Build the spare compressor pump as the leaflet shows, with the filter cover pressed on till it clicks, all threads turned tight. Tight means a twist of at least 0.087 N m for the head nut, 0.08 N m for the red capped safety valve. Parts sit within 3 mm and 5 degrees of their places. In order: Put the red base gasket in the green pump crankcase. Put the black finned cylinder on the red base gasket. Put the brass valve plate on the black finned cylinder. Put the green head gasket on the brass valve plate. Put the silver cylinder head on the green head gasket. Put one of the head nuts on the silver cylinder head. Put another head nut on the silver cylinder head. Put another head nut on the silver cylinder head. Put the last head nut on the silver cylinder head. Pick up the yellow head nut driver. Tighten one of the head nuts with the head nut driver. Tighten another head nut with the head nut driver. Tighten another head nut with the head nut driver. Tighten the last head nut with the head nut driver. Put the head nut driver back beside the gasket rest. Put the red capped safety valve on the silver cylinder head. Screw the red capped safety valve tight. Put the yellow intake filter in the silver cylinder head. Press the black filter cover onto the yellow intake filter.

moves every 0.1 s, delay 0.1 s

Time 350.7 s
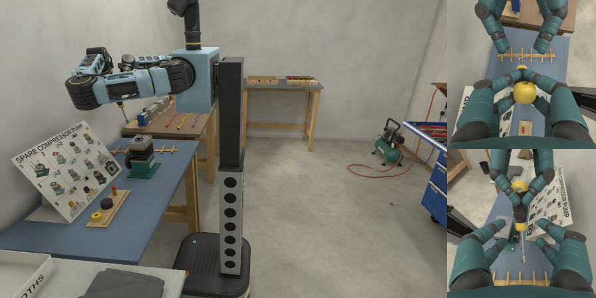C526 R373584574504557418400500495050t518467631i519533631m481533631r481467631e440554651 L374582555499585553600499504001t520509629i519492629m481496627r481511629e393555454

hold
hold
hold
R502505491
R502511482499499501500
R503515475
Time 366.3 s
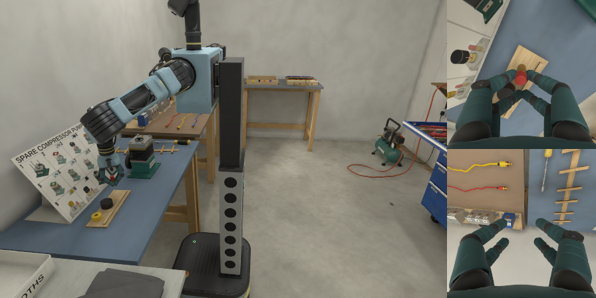C526 R403595643470593523486519403043t519470631i519530631m481530631r481470631e492544657 L383655487500600500588500547010t518513630i519486631m481496628r481507628e416570424

L505447534500452499500
L506446536500449499500
L506448537500448499500
L506454538500448499500e477497525
L506460539501448500500
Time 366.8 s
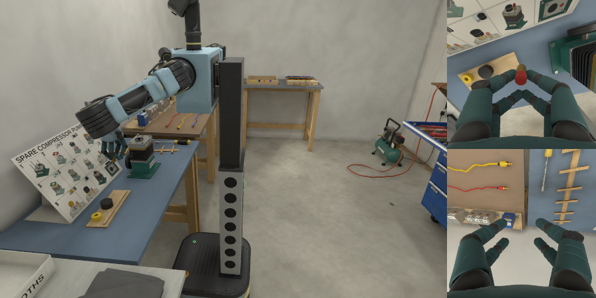C526 R403595643470593523486519403043t519470631i519530631m481530631r481470631e492544657 L385632503500600501534499594010t518513630i519486631m481496628r481507628e409569430

L506468540500448500500
L506475540500448499500
L506483541501448499500
L507489542501448499500
L507494542501448499500
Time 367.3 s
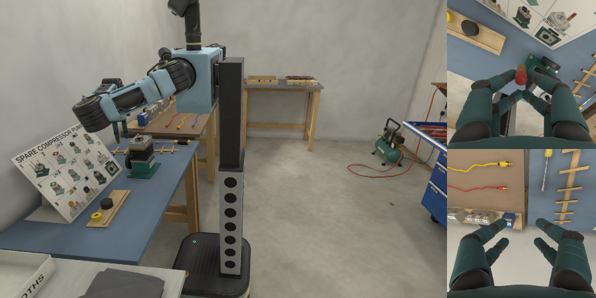C526 R403595643470593523486519403043t519470631i519530631m481530631r481470631e492544657 L387618521500600501456499590010t518513630i519486631m481496628r481507628e399570445

L507497541501447499500
L506499539501447500500
L506500536500448500500
L506501532500448499500e495500532
L505501528501448499500e496498528
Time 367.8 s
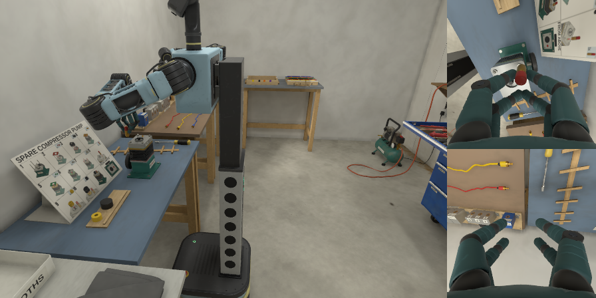C526 R403595643470593523486519403043t519470631i519530631m481530631r481470631e492544657 L389617540500600501404500529010t518513630i519486631m481496628r481507628e395575464

L504501524501448500500
L504502520501448500500
L504502516501448499500e501502517
L503503513501449499500e500499513
L502503511501454499500
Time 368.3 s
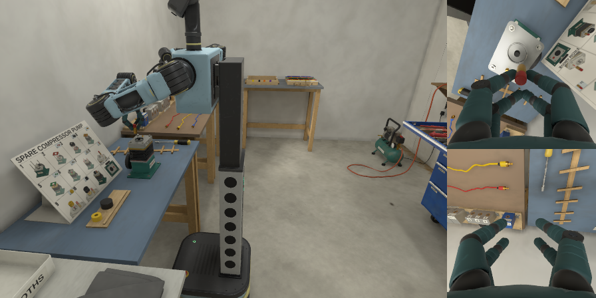C526 R403595643470593523486519403043t519470631i519530631m481530631r481470631e492545657 L391618551500600502413501450010t518513630i519486631m481496628r481507628e395575474

L502503509501460499500
L502502507501468499500
L502503504500477499500
L501503502500487500500
L501504500
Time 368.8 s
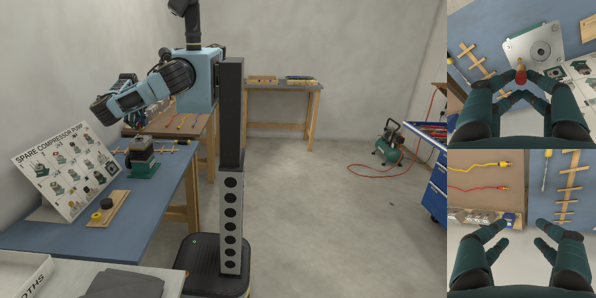C526 R403595643470593523486519403043t519470631i519530631m481530631r481470631e492544657 L391619555501600503455503411010t518513630i519486631m481496628r481507628e396577478

L501504499
L501504498
hold
L501501499
L501501499
